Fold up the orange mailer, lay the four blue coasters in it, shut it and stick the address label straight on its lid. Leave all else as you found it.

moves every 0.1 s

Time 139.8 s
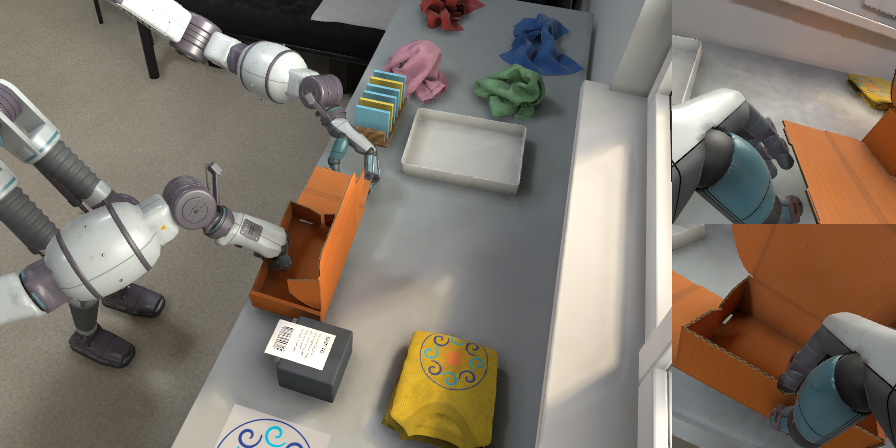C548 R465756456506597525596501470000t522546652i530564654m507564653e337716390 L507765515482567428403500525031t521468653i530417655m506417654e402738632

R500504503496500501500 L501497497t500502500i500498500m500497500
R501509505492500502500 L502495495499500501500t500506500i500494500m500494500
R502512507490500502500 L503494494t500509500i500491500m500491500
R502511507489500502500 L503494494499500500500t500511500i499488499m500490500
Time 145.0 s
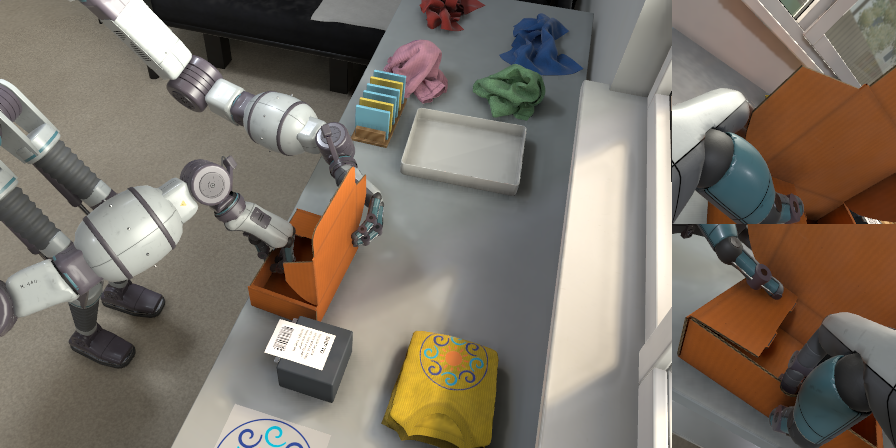C548 R466763460500600501595500470000t522546652i530564653m506563654e348721398 L506752470463521409407500537031t522467654i530416655m506416654e406747592

R500499500t500499500i500501500m500501500 Lm500503500
R500499500
Rt500499500 Li500501500
Ri500501500m500501500 Lt497499499
R500497500t500498500i500503500m500503500 Lt497500500i501500500m500502499
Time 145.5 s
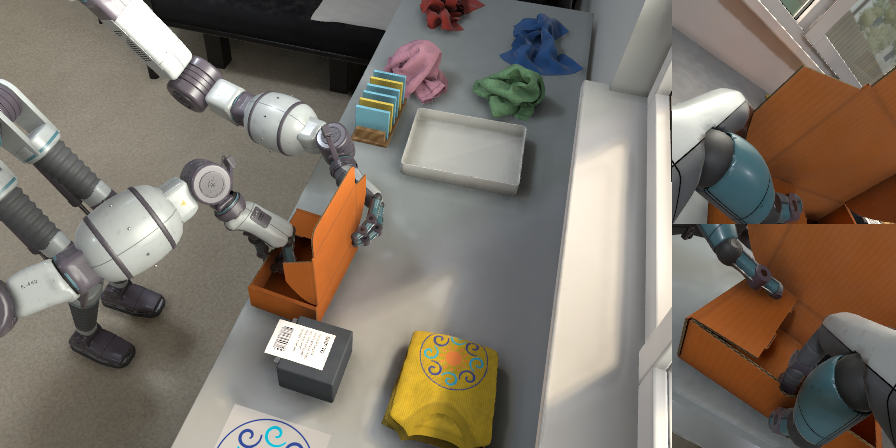C548 R466763460500600501595500470002t522543653i530566654m506564654e348721398 L506752470463521409407500537028t522466653i529417655m506417655e406747592

R500481500t500493500i500510500m500509500
R501464501500498500500t500489500i500513501m500514500e510486492
R504459505500490500500t500487500i500514501m500514500 Lt498501500
R508464511500481501500t500488501i500513501m500515501
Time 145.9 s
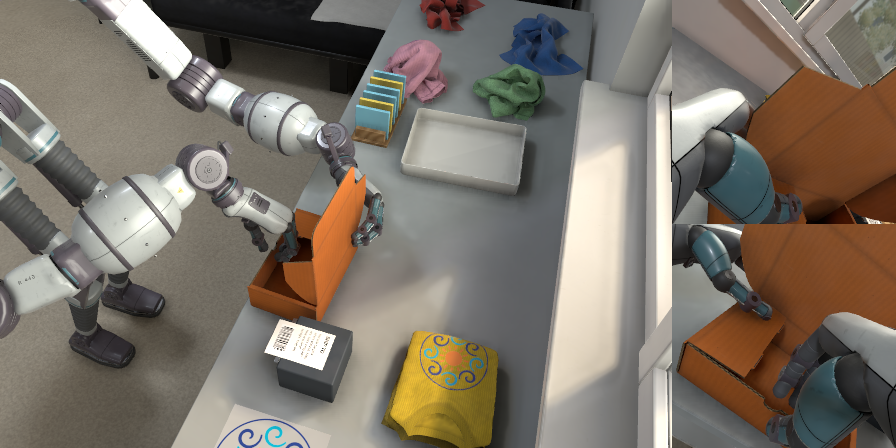C548 R466751461501600500597500476024t522533653i530579654m506577654e351716395 L506752470463521409407500537029t521466653i530417655m506417654e406747592

R512474516500471501500t500488500i500512500m500514501
R515483520500464500500t500489500i500511500m500513500
R516489521501461500500t500493500 Lt498501500m500501500
R517490522500460500500t500498500i500504500e522479496
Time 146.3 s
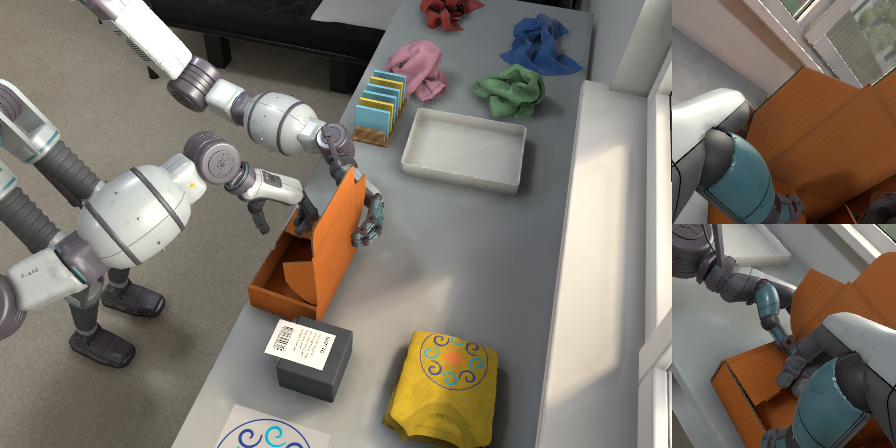C548 R472743468500600499597500523052t522520653i530593655m506593654e358708392 L506752470463521409407500537029t521466653i530417655m506417654e406747592

R517495523498460497500t500501500e524482500
R517502524497461495500t500502500e524488505 Lt498502500
R517508525495461493500
R516511523495463492500 Lm500500499
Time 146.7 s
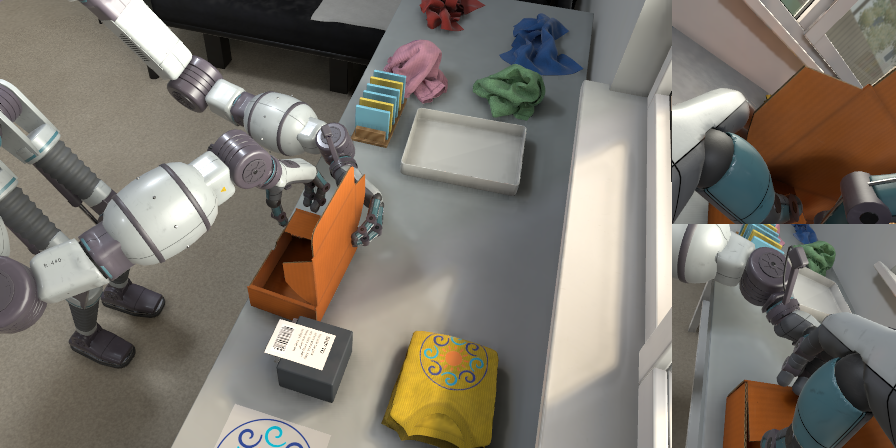C548 R479743478508600494569498572052t522521653i530594655m506594654e369702393 L506752470463521409407500537029t521467653i530417655m506418654e406747592

R512521517496474494500
R507528509498486497500
R502528504499494499500 Lm500499501
R500521500 Lt499501500
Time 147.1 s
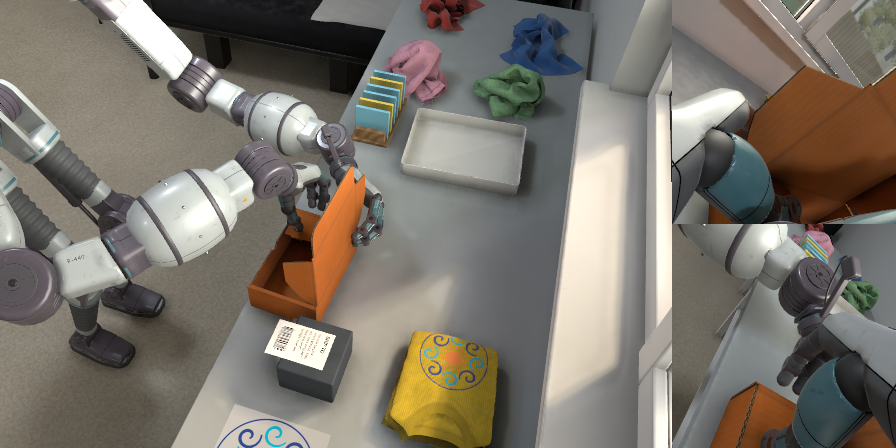C548 R483752483515599493547499588052t522521653i530594655m506594654e373704398 L506753470463521409407500537030t520468653i530417655m506417654e406747592

R500517499 Lt501500500
R500516499 Lt502499500
R500511500
hold
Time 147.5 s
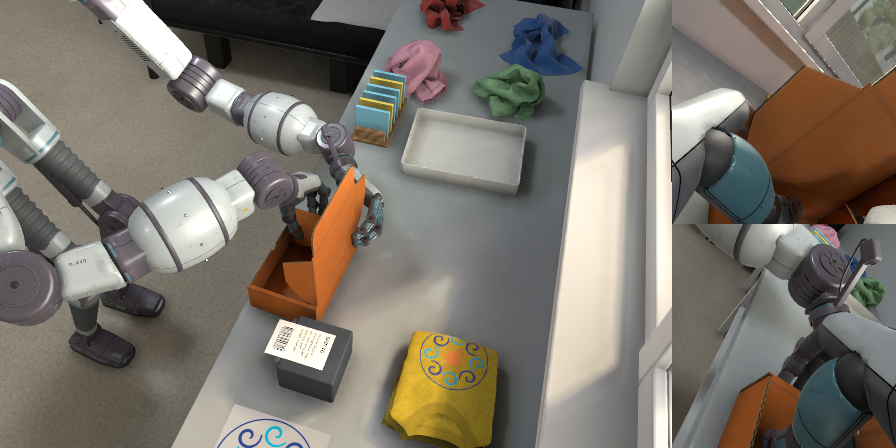C548 R483758483516599493547499588052t521522653i530594655m506594654e372707399 L506752470463521409407500537031t521468653i530417655m506416655e406747592

hold
hold
R500504501505500498500i500497500m499497500
R500508501510500496500i500493500m499494500
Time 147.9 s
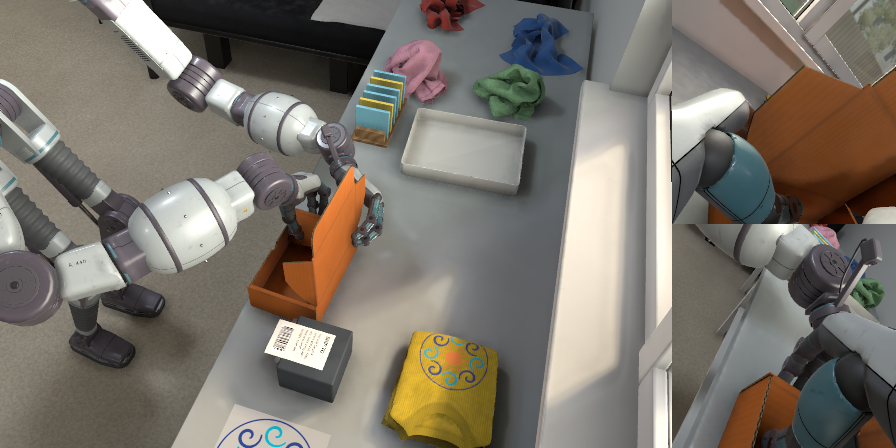C548 R483758483517598495547496588052t521521653i530594655m506594654e371707399 L506752470463521409407500537030t521467653i530417655m506416655e406747592

R500511501512500495500i500494500m500491500
R501512502511500495500i500495500m500496500e484512499 L500499500
R501512502510500496500i500495500m500496500 L502496503505500498500
R501510502510500496500t501503500i500499500m500501500 L504493507510501496500
